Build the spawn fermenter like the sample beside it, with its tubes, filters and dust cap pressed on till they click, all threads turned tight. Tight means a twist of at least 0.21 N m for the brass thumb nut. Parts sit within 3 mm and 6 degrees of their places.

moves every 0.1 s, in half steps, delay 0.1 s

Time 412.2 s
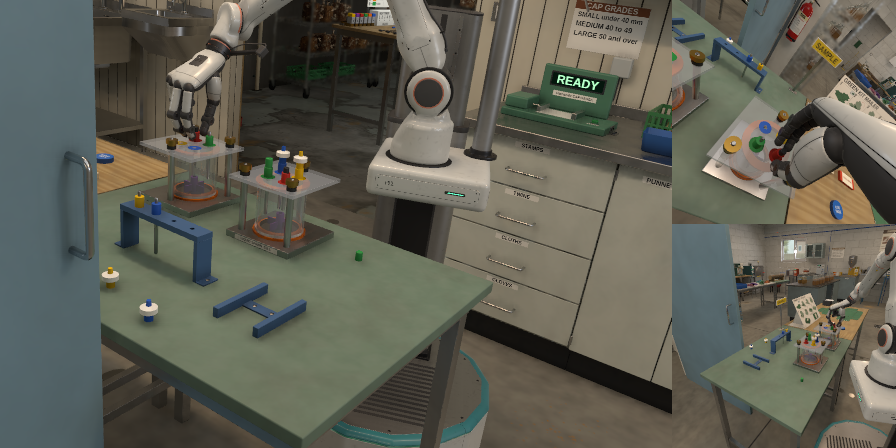C522 R425612657499600499440499420028t521542676i534590678m509592677r486558587l469556579e528492673

R501456499r500500503l501500502
R502436496r500500503l500500502
R500426489500502500500r500500503l500500502
R497426467500508500500r500500503l500500502
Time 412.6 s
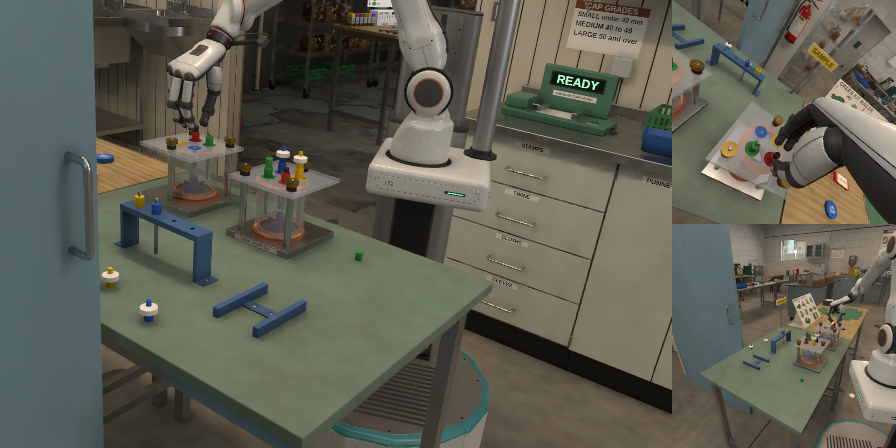C522 R425602656499600499439498420028t522542676i534591678m509591678r486558591l469557582e534489672

R496438439500514500500r500499502
R492468418501518499500r500499502l501499502
R491496405501520499500
R490518400500520500500
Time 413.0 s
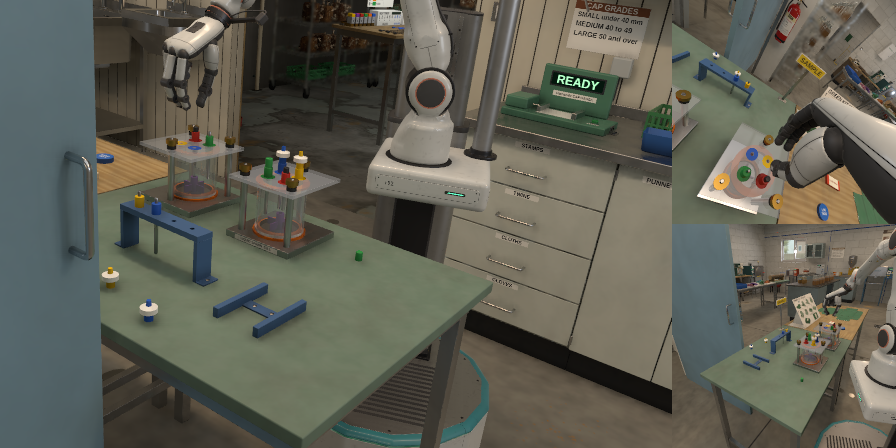C522 R423591643500600500431500428028t522542676i534591678m509591678r486557594l469556584e538487667

R490526400499522501500
R493528403500522503500
R492528402500522503500
R492526402500520503500
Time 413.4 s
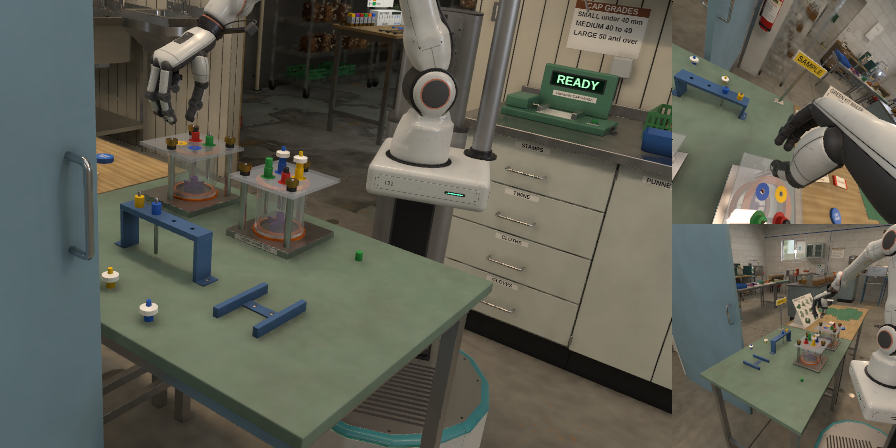C522 R421597621500600500420500440028t522542676i534591678m509591678r486557594l470555584e536488661

R492528402499520501500
R491526408499520501500
R493524412501520501500
R492522415501520501500
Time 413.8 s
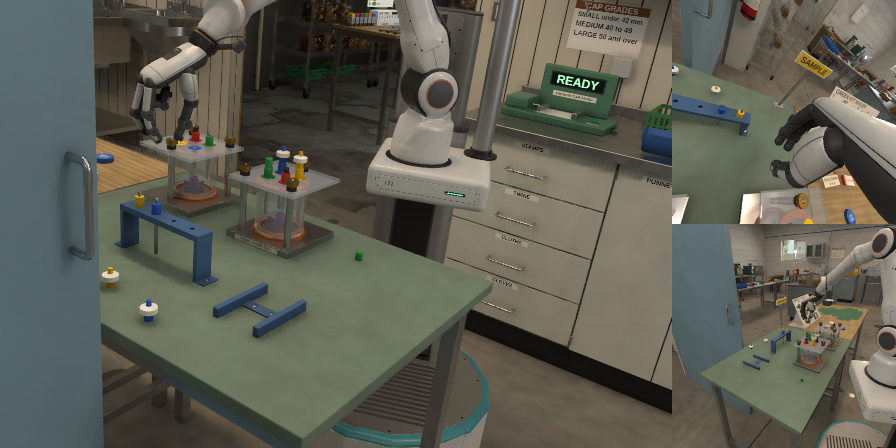C522 R419603601501600500412501453028t522542676i534591678m509591678r486557594l470555584e531491653

R492524415500518503500
R492526415499518501500
R491526410499520501500
R491524413500520503500
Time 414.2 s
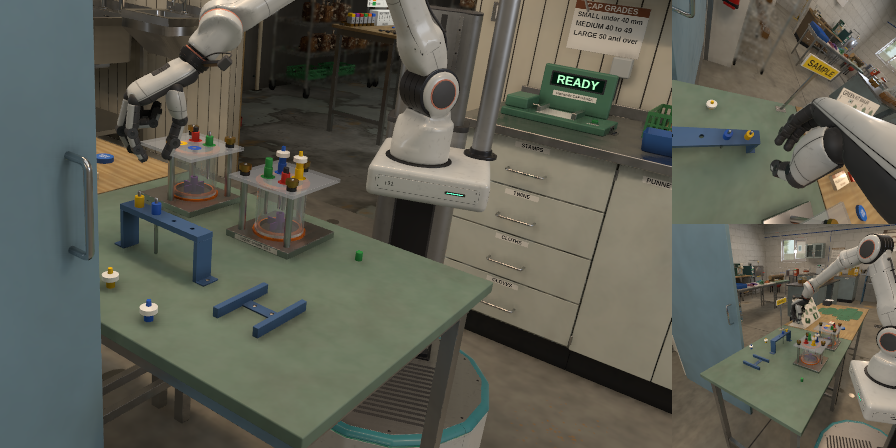C522 R417608582501600501406501467028t522542676i534591678m509591678r486557594l470555584e525497642

R495520423501518501500
R497514446500512500500
R498506477499506501500
R500500497
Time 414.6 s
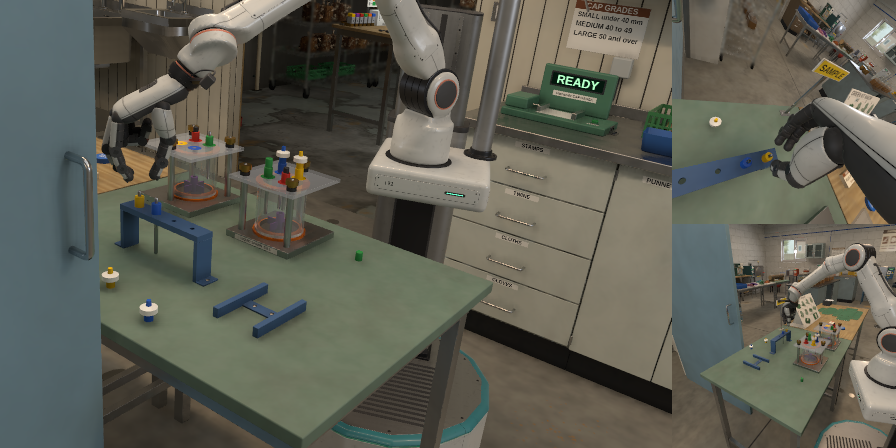C522 R415612568501600502403502477028t522542676i534591678m509591678r486557594l470555584e521502635

hold
hold
hold
hold
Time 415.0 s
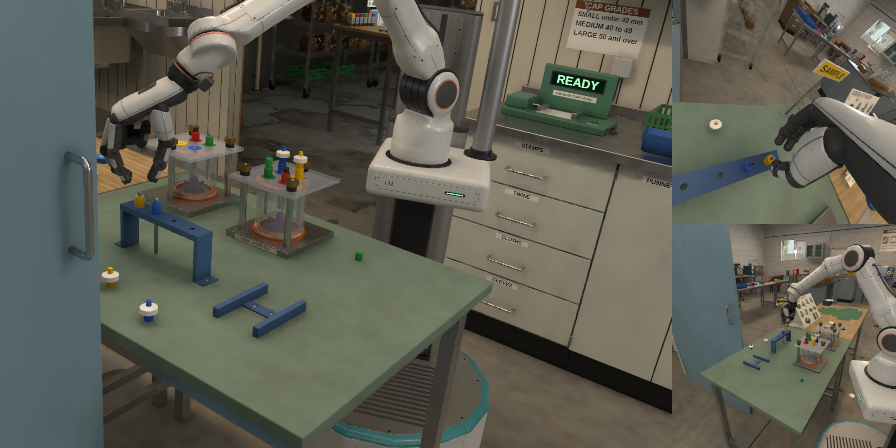C522 R415612567500600501403501478028t522542676i534591678m509591678r486557594l470555584e521502634

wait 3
R503496503
hold
hold
R503498503
hold
R501500501
R501518501
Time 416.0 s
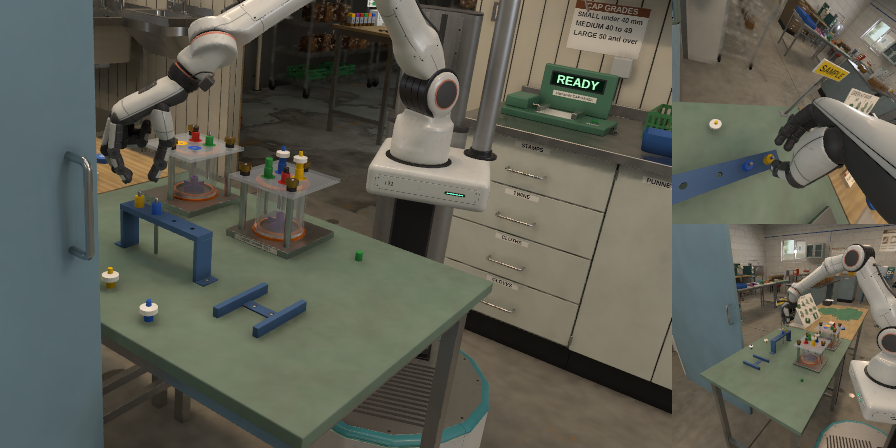C522 R415612568500600501403501478028t522542676i534591678m509591678r486557594l470555584e521502635

R503540503500498500500
R503546503
R501538501
R503528503
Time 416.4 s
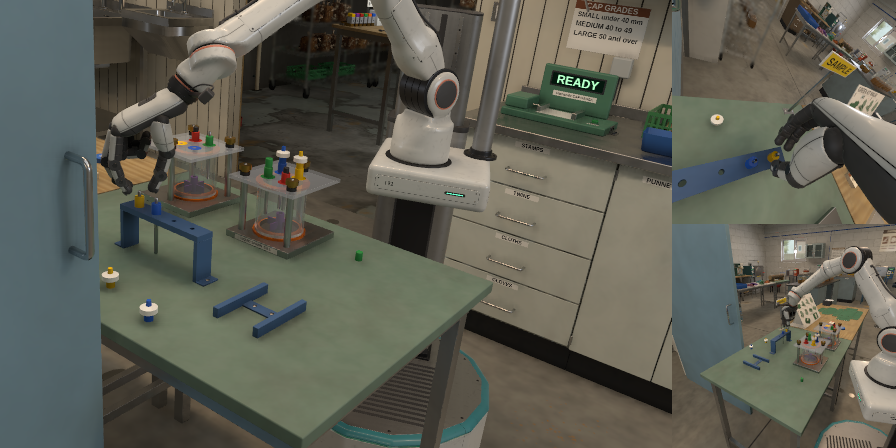C522 R415620568501600501403501477028t522542676i534591678m509591678r486557594l470555584e519505633

R503518503
R501508501
R501502501
hold
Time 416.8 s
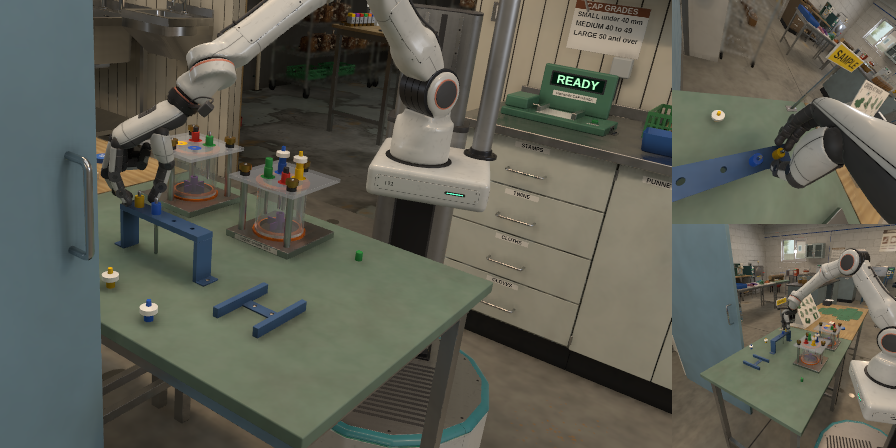C522 R415624568501600501403501477028t522542676i534591678m509591678r486557594l470555584e518506632

hold
Rt500504500i500494500m500495500
hold
Ri500494500m500495500
Rt499503501i500494500m500495500
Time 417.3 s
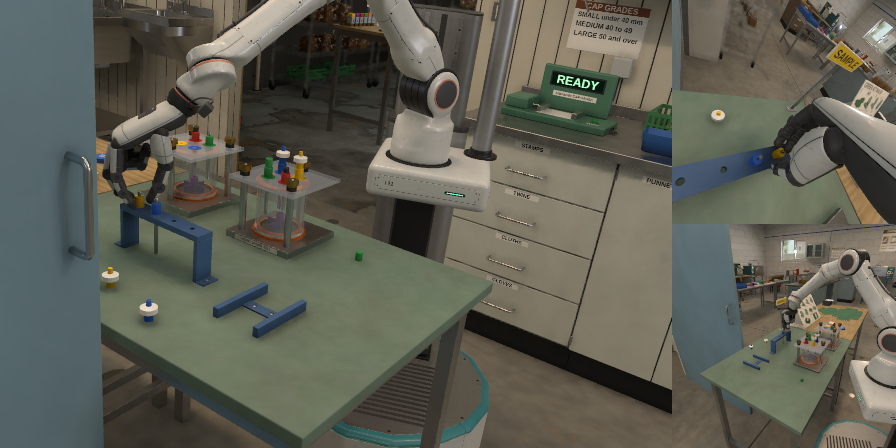C522 R415624568501600501403501477019t522545676i534585678m509586678r486557594l470555584e518506632

Rt499503501i500494500m500495500
Rt500504500i500494500m500495500
Rt500507500i499498500m500494500
Rt500502499i499499499m500494500
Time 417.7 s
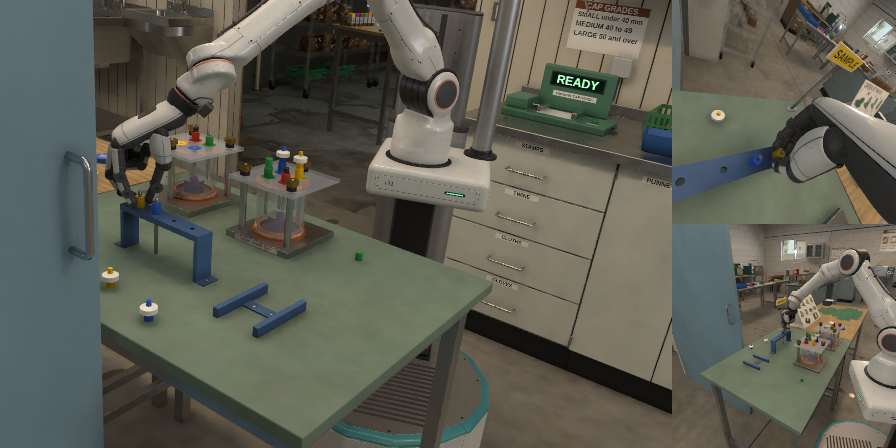C522 R415624568500600501403501477011t521548677i534580679m509580678r486557594l470555584e518506632

Rt500503499i499497499m500499499
Rt501508497i499493498m499498498r500500499l500500499
Rt501514496i499492498m499496497r500500496l501500496
Ri499492498l501501496
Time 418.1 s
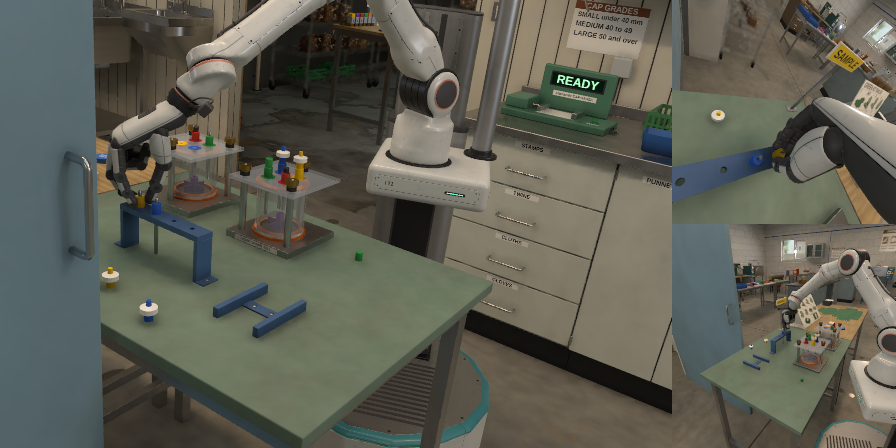C522 R415624568501600501403501477009t521549677i534580679m509579678r486557593l470556583e518506632

Rr500500496l501501496
Rt502512497i498492497r500500496l501501496
Rr500500496
Rr500501496l500501497
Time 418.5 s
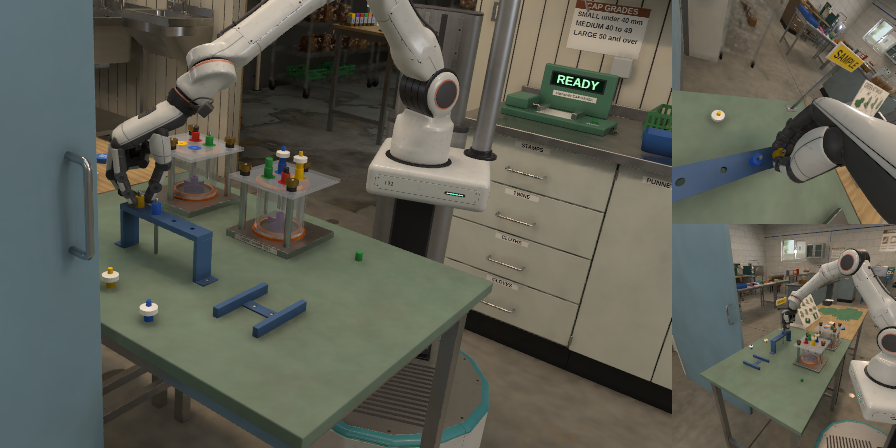C522 R415624568500600501403501477008t520550677i535579679m508578677r486557587l470557578e518506632

Rr500501496l500501497
R501484501
R501458501t503512497r500501496l500501497
R503434500i498491497m500495498
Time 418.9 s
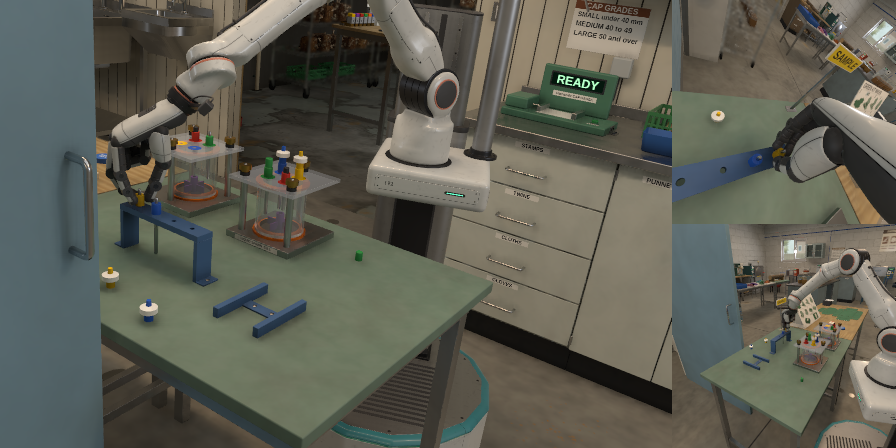C522 R415621568500600501403501477008t520550677i535579679m508579677r486558583l470558574e519504633

R504420502r499501497l500501498
R504412507t503513496r499502498l500501499
R504404516500502500500t503515496i497490497m500495498
R503404533500506500500t503517495m500494497r500502499
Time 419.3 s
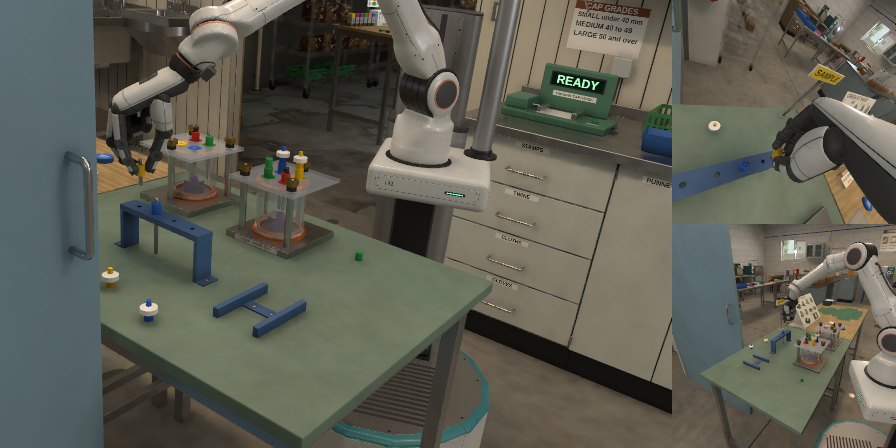C522 R415602569500600501403500477008t521550677i535579679m509578678r486560580l469560572e525499637

R503420560500510500500t503516495i497489496r500502499
R506442584500512500500
R507466597501514499500
R505482604501516499500
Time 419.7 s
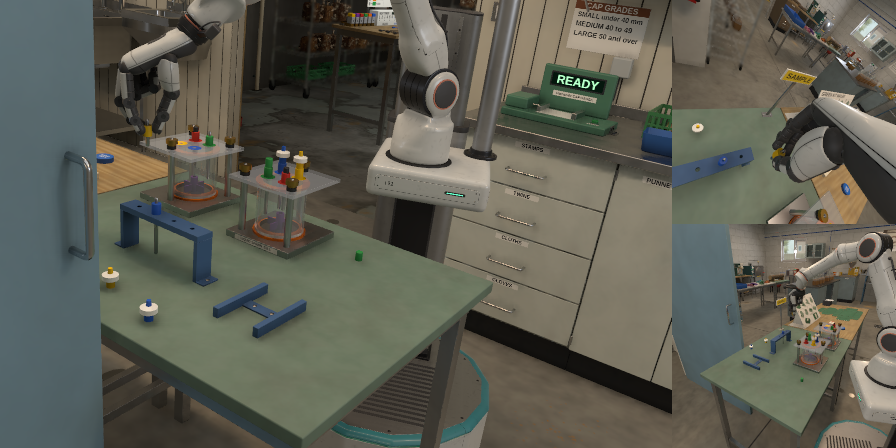C522 R416589585499600500401500486008t521550677i535579679m509578677r486561579l469560572e532492646

R505490606501518499500
R507492605503518500500
R507492605503516500500
R507492608503516500500
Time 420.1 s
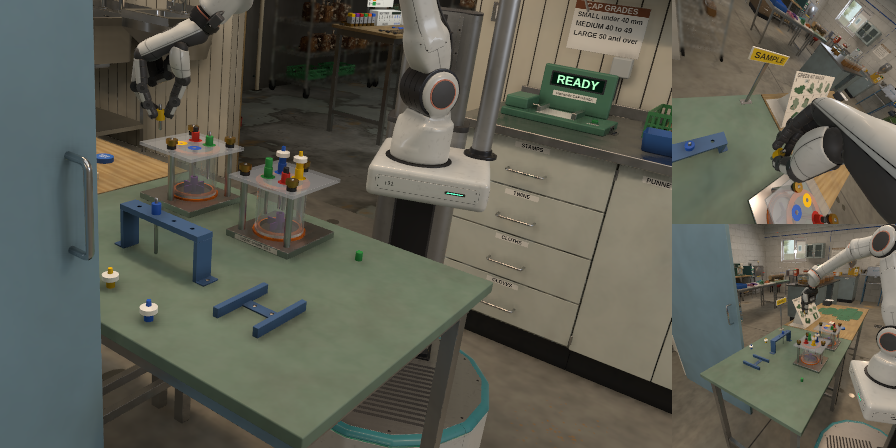C522 R416587605499600501400499497008t521550677i535579679m509578677r486561579l469560572e537489652

R505490606500516500500
R507490605500518500500
R507490605503518500500
R507500602503516500500
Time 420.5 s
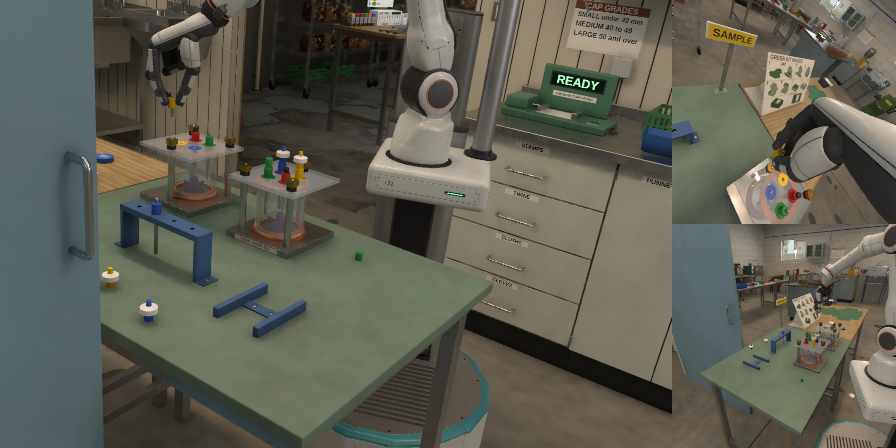C522 R418585631499600500401499511008t521550677i535579679m509578677r486561579l469560572e545486661

R504520596503516500500
R504540575503512500500
R504556540503506500500
R502552514
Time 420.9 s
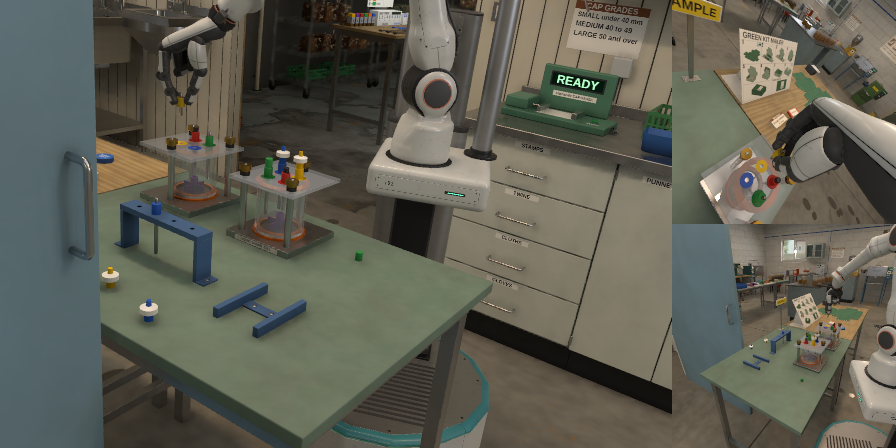C522 R418591646499600500402499519008t521550677i535579679m509578677r486561579l469560572e546485663

R501528501
hold
hold
hold
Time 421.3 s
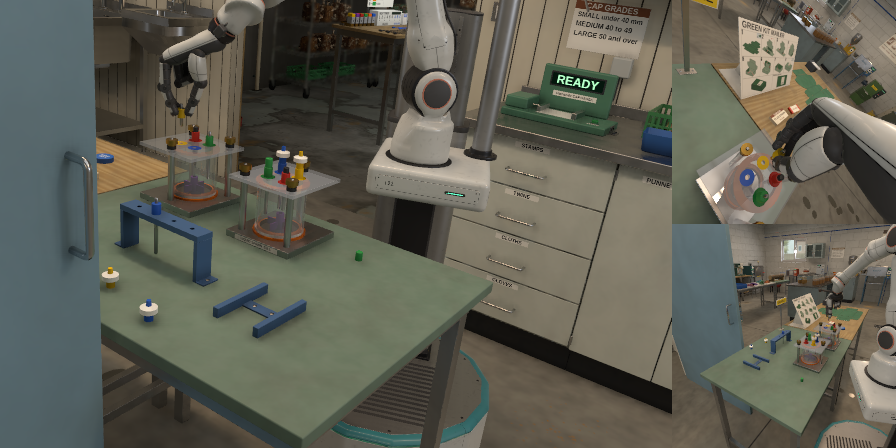C522 R418596647499600501402499520008t521550677i535579679m509578677r486561579l469560572e544486663

R501500499
hold
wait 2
Rt504516495m499495498
hold
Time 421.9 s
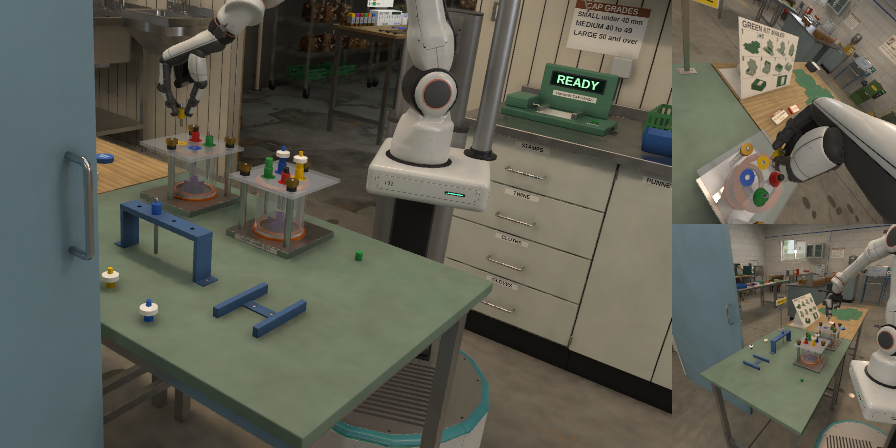C522 R418597647499600501402499520008t521550677i535579679m509578677r486561579l469560572e543486662

hold
hold
hold
R501498499
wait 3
R501500499501502501500i497488495m500495498
R503504497503502503500
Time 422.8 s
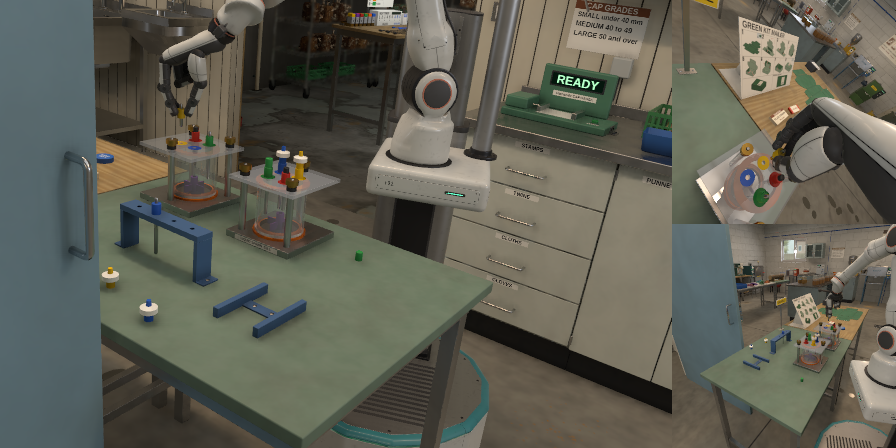C522 R418596647499600501402499520007t521550677i535579679m508578677r486561579l469560572e543486662

R506508497504500504500
R504510499503500503500
R503510500
R501510499
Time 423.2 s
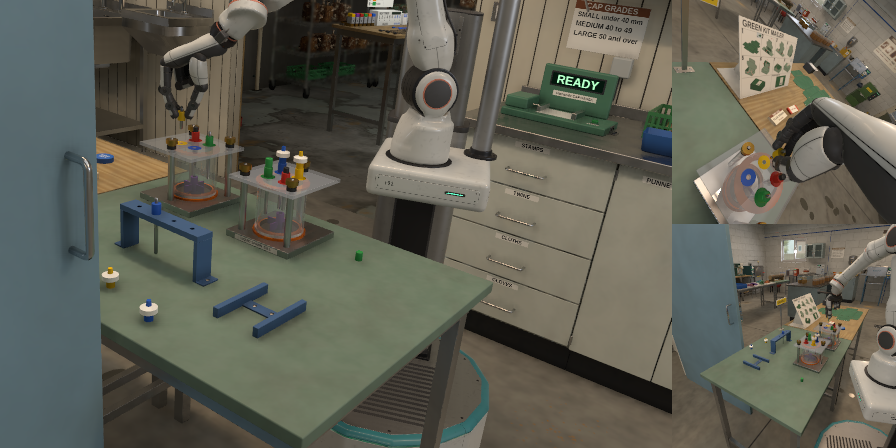C522 R418598647497600503402496521007t521550677i535579678m508578678r486561579l469560572e543486662

R501510499
R503510500
R501510501
R501510501
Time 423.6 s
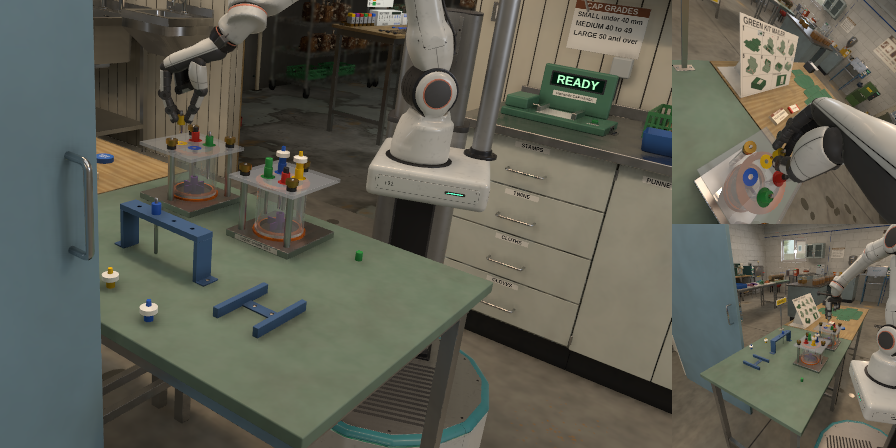C522 R418601646497600503402496521007t521550677i535579678m508578678r486561579l469560572e542486662

R503510500
R501510499
R501508499
R503508500
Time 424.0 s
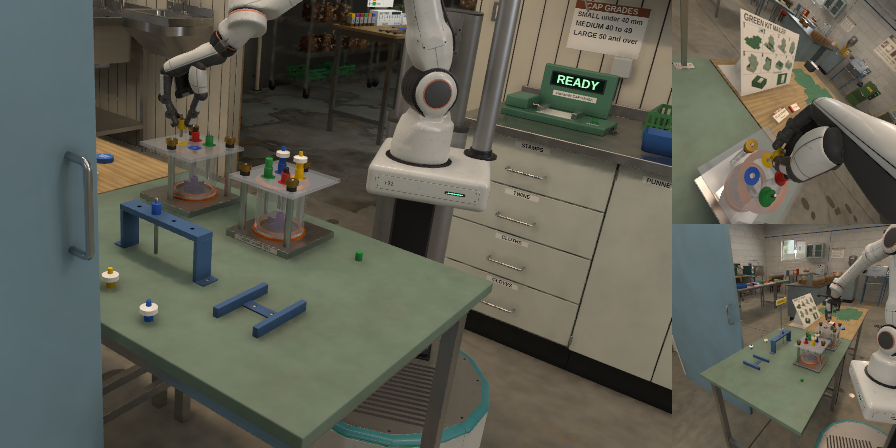C522 R418604646497600503402496521007t521550677i535579678m508578678r486561579l469560572e541487661

R503510500
R500510500
R500508500
hold
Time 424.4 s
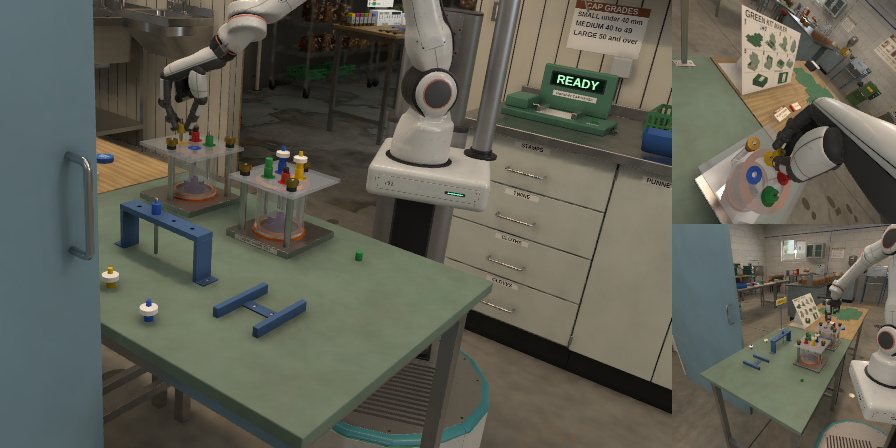C522 R418606646497600503402496521007t521550677i535579678m508578678r486561579l469560572e539487661

R503502500
hold
R503502500
hold
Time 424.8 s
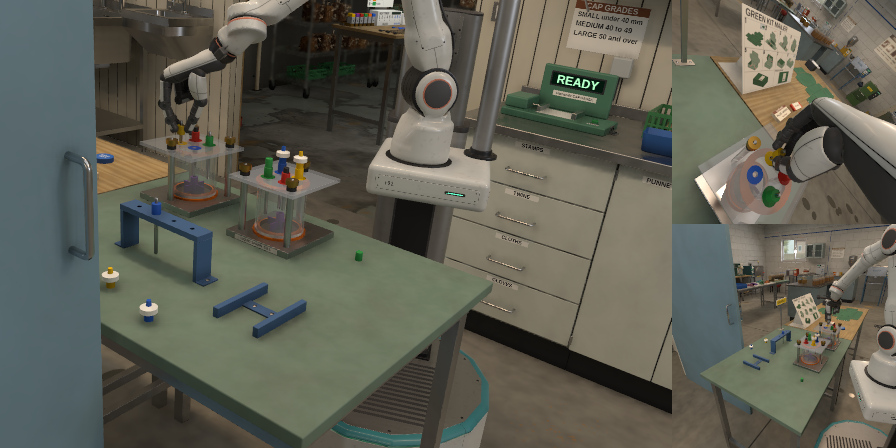C522 R418607646497600503402496521007t521550677i535579678m508578678r486561579l469560572e539487661

R501504499
R500506500
R501508501
R503504500
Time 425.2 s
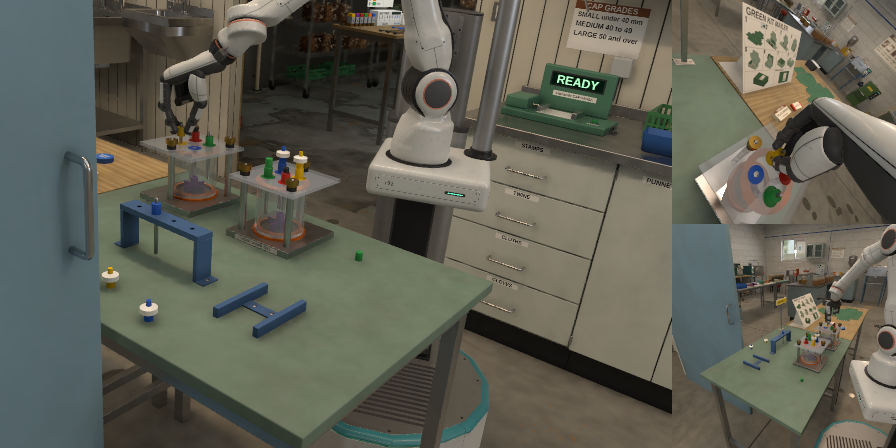C522 R418608646497600503402496521007t521550677i535579678m508578678r486561579l469560572e539488661

hold
hold
hold
R501510501t505520494i496486495m500494498
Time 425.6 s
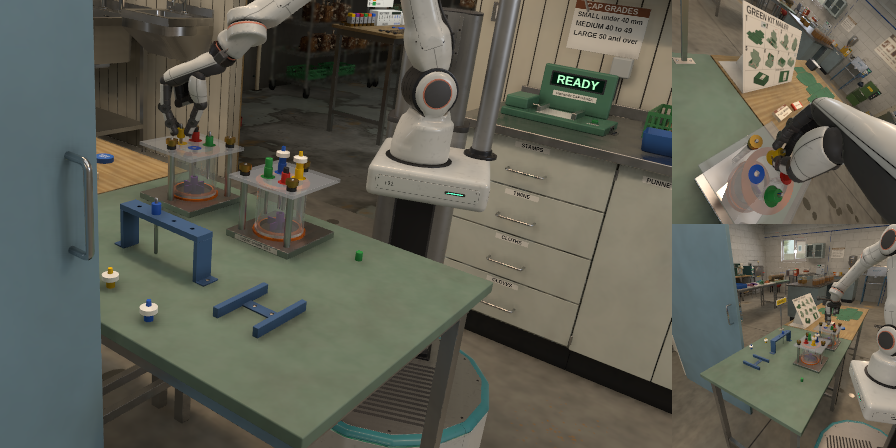C522 R419608646497600503402496521007t521550677i535579678m508578678r486561579l469560572e538488661

R501522501t506531488i495480492m500489494r500500501l501499501
R501526499t507537485i494477491m499486493
R501520499i495477490m499486493
R503520500i495477490r499500499l500501500
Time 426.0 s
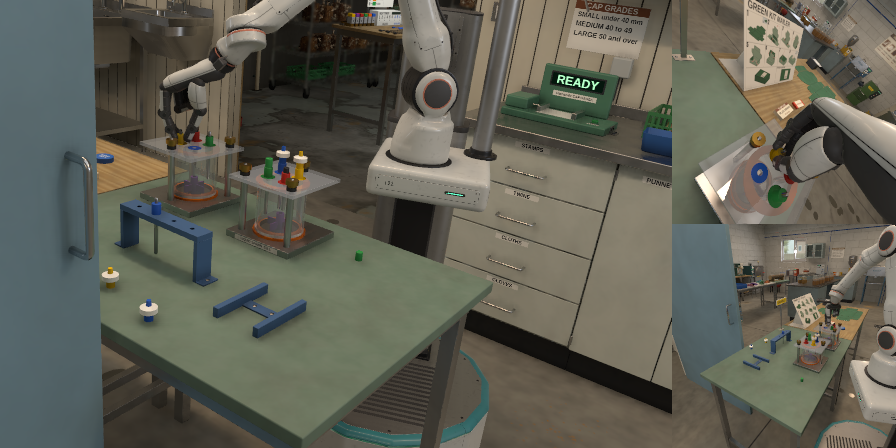C522 R418612647497600503402496521006t520551676i533579679m509577677r486561580l469559573e536488660

R503528500l500501499
Rt505537484i495481492m499485492
R503526497
hold
R503524497
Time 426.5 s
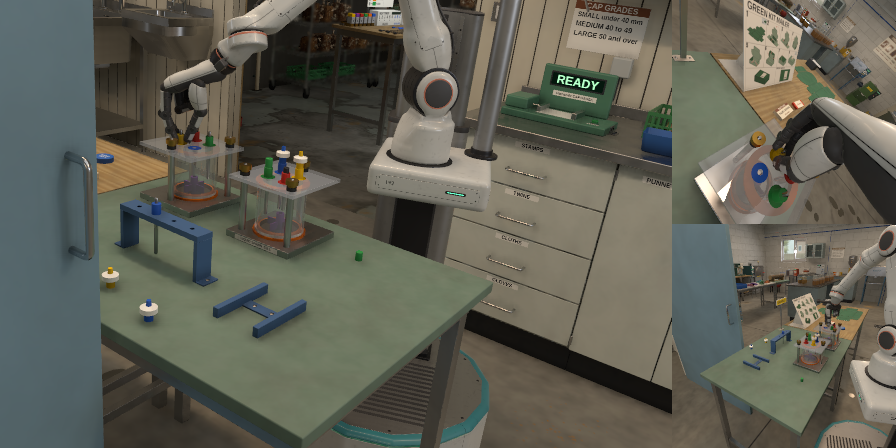C522 R418613647496600503402495521006t520551676i534578678m509577677r485561579l469560572e536488660

R501510499
R501498499
R501496499
hold
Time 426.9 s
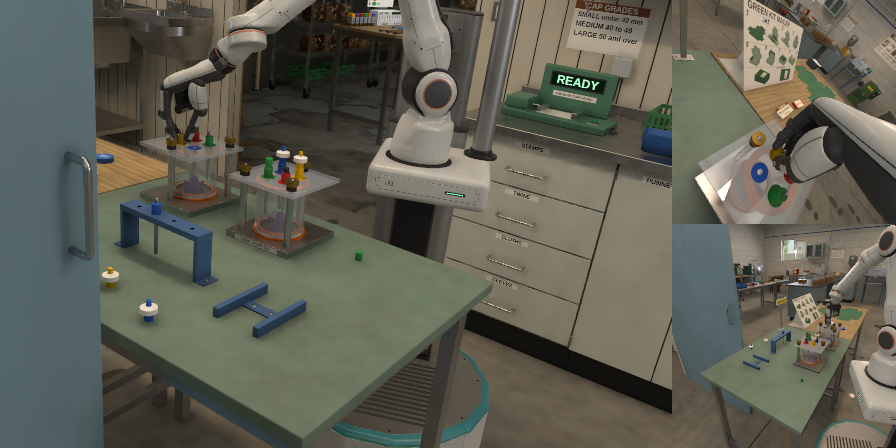C522 R418612647497600503402496521006t520551676i534579678m509577677r485561579l469560572e536488661

hold
R501496499t504528490i496485494m499488494
R501494499t501510497i499495498m500496498
Rt500499500i500501500m500501500
R501492499t500499500i500501500m500501500
Rt500499500i500501500m500502500
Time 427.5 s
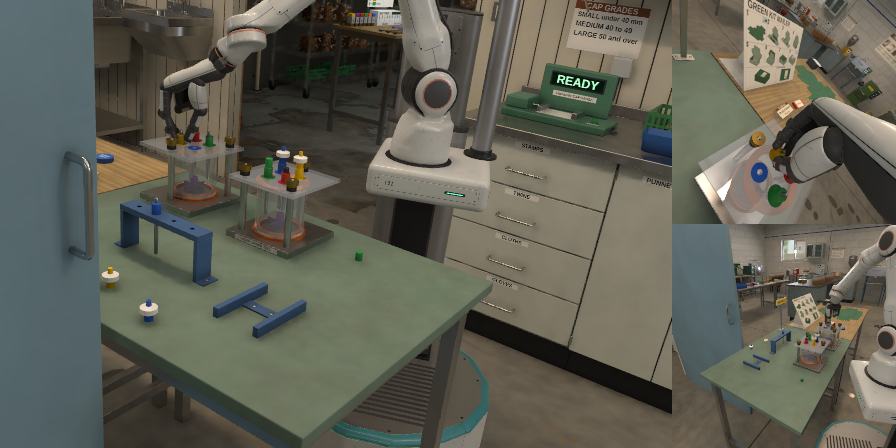C522 R419612647497600503402496521010t520549676i535581679m509579678r485561579l469560572e537488661

Rt500498499i500502499m500502499
Rt500495499i500507499m500506499r500499502l500499502
Rt501493500i499509500m500510500
Rt501496500i499506500r500497508l501497507
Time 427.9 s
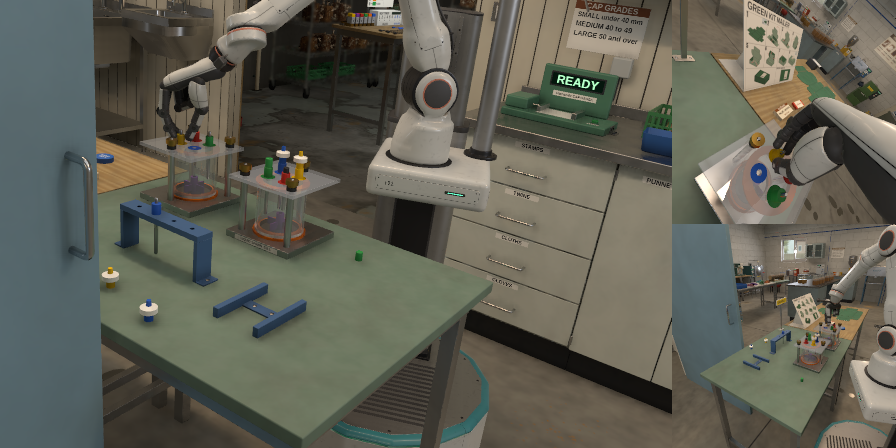C522 R418611647497600503402496521019t520545676i534586678m509584677r485560580l468559573e537488661

R503496500t501498501i499503500r500498506l502496506
R503478500i500502500l501498507
R502454496r500500503l501499505
R502438482500492500500r500500503l501501504
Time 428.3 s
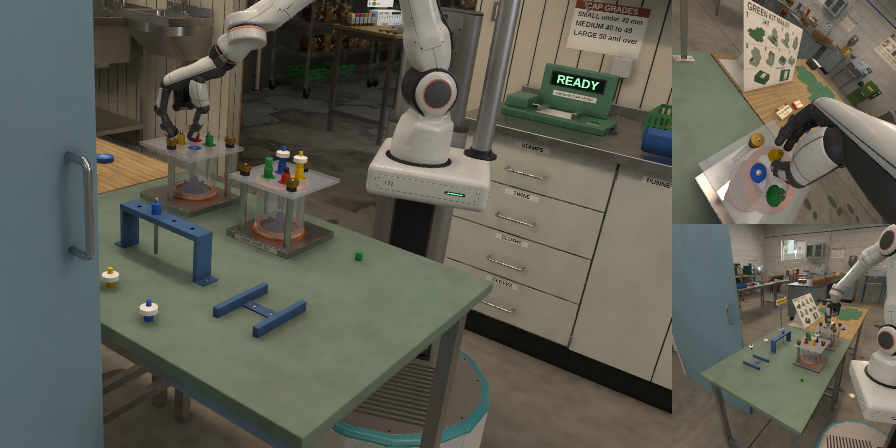C522 R419610647497600503402496521028t521541677i533590678m509591678r486558587l469555580e538488661

R504440463501484499500r500500503l501500503
R505462441501474499500r500500503
R508492422500466497500r500500503
R508508417499464499500
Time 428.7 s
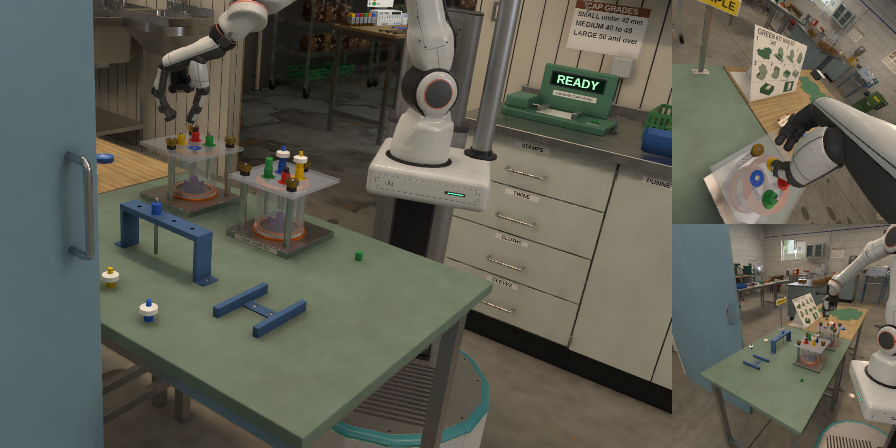C522 R419598637497600504400497506029t521541677i534591678m509591678r486558592l470555585e543486661

R508514417499464499500r500499502
R508516417499462499500
R507516415496462498500
R507514415496462498500
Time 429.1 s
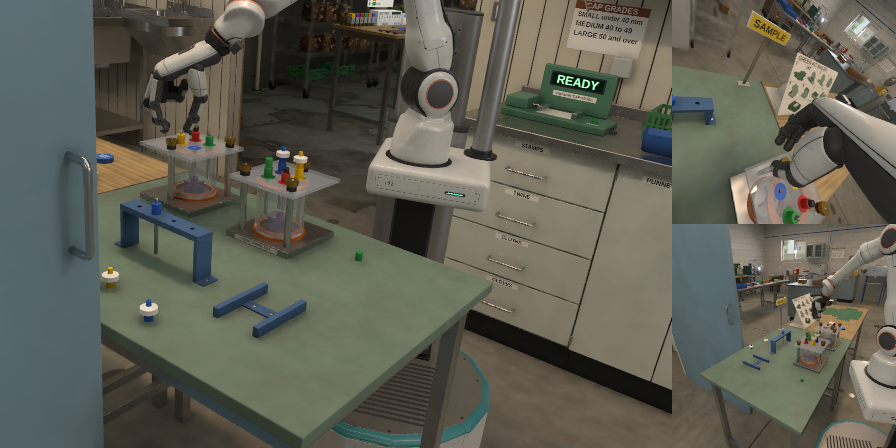C522 R421601619497600504402498478029t521541677i534591678m509591678r486557594l470555585e539488658

R508516414499462499500
R508514414497464500500
R508516414496464498500
R508514414496462498500
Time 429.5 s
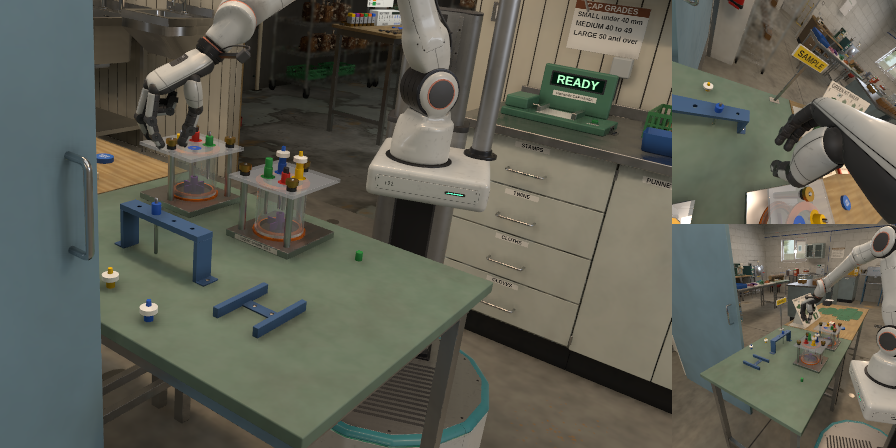C522 R422605600498600503412499452029t521541677i534591678m509591678r486557594l470555585e533491653

R508514414497462497500
R507514415499464499500
R507516415497464500500
R508514417496464498500
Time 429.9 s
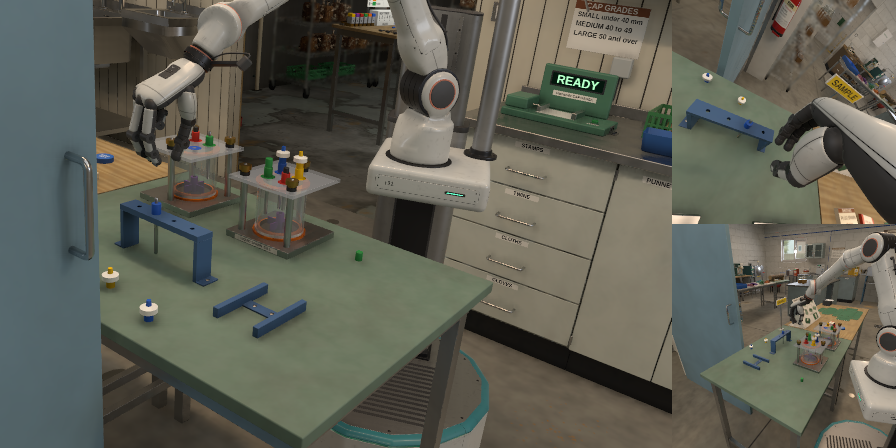C522 R423608582499600503429501430029t521541677i534591678m509591678r486557594l470555585e525495647

R508514417496464498500
R506514421496466498500
R506512432497470497500
R503506462499482499500
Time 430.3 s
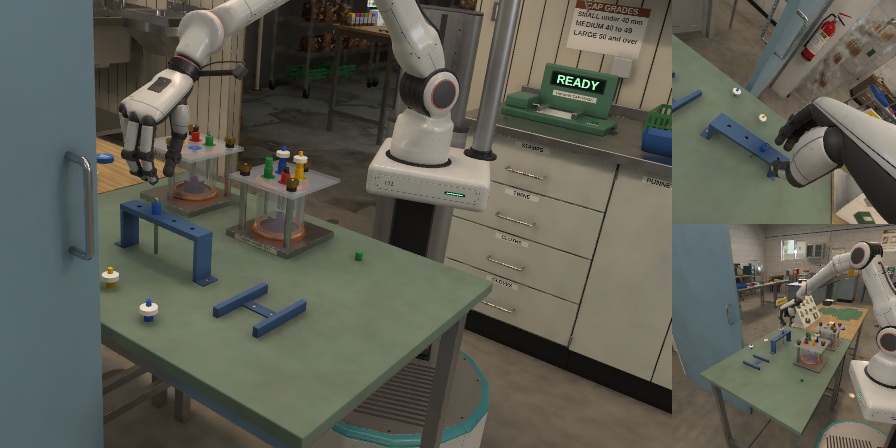C522 R424611564500600502450501413029t521541677i534591678m509591678r486557594l470555585e518502640

R503502489
hold
R503500503497502500500
hold
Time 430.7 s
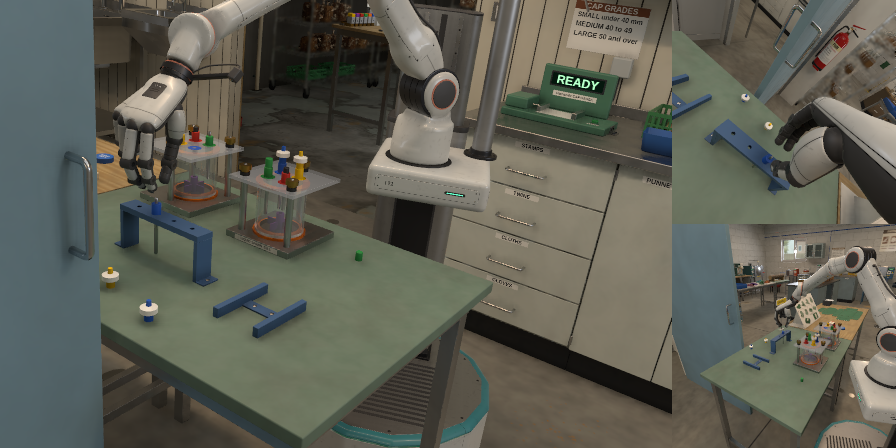C522 R425612561500600501455501411029t521541677i534591678m509591678r486557594l470555585e517503639

hold
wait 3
R503496503
hold
hold
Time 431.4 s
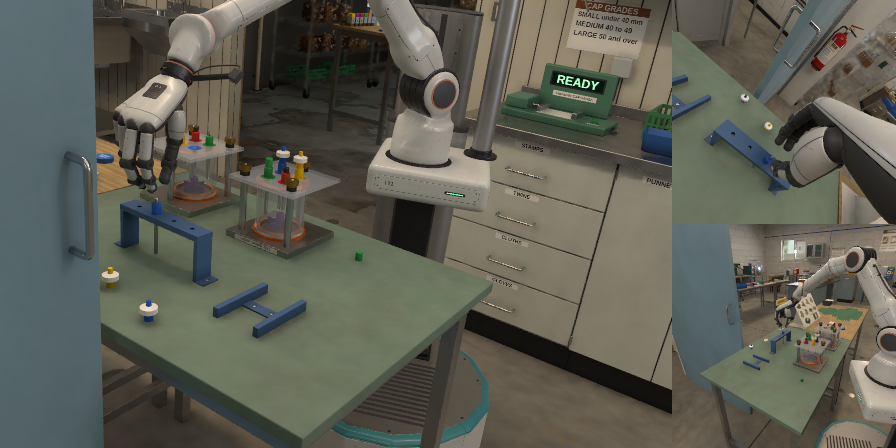C522 R425612561500600501454501411029t521541677i534591678m509591678r486557594l470555585e517503639

hold
R504522502
R506544500500498500500
R506552500
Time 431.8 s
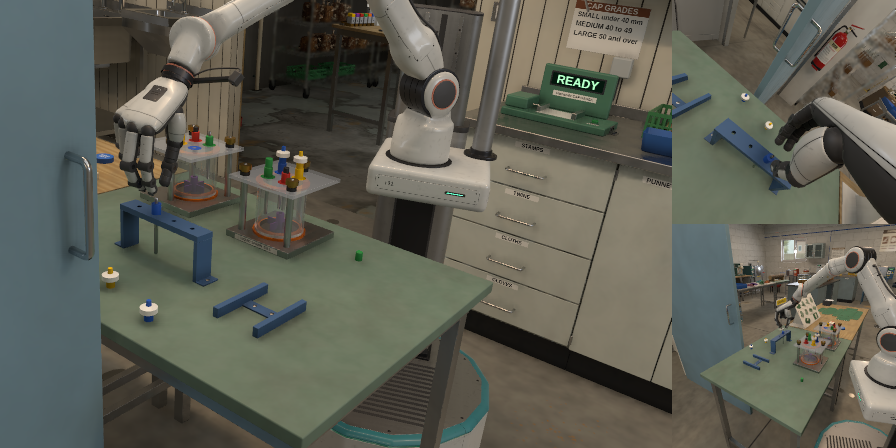C522 R425617561500600501455501411029t521541677i534591678m509591678r486557594l470555585e515505638

R503538500
R503528503
R503518503
R501508501
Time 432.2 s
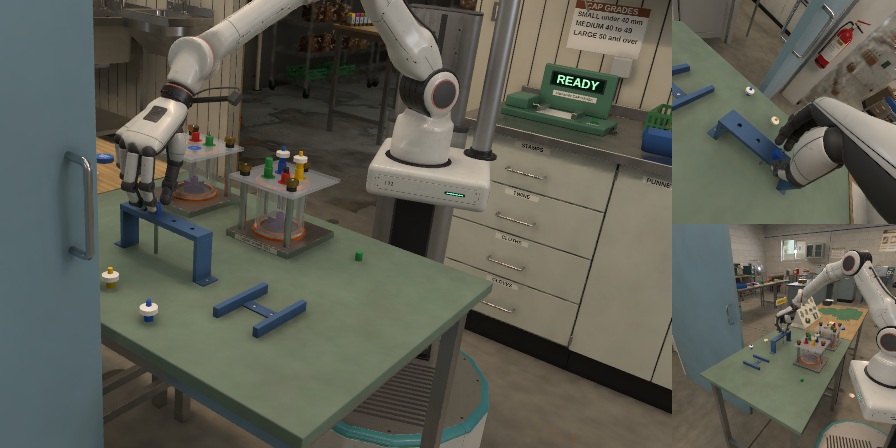C522 R425624561500600501455501411029t521541677i534591678m509591678r486557594l470555585e513507637

hold
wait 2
Rt500506500i500494500m500495500
hold
Rt500506500i500494500m500495500
